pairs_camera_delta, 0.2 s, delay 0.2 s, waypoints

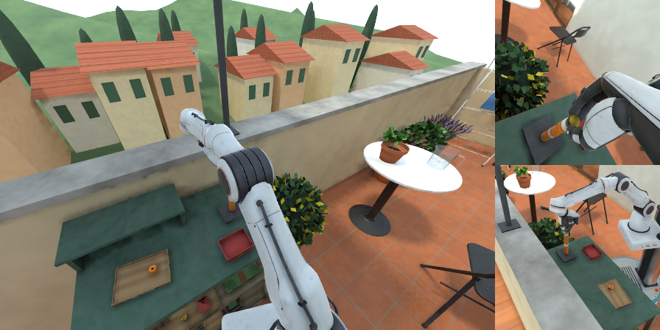R -80 62 829, 0 79 61, 91 26 -33, 18, tips 21 46 176, 34 86 178, 8 85 177, -14 58 86, -30 57 77. Base. Camera 1566, 0 -78 -62

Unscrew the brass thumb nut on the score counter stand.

position x=+2 y=+1 z=-2 rotation rx=+0.0 ry=-32.9 rz=-25.7 grip=-14 thumb thumb_x=+1 thumb_y=+13 thumb_z=-4 index index_x=-1 index_y=-7 index_z=-3 middle middle_x=+0 middle_y=-6 middle_z=-2 ring ring_x=+0 ring_y=+1 ring_z=-5 little little_x=+0 little_y=+1 little_z=-4 | base forward=+0 left=+0 turn_left=+0.0
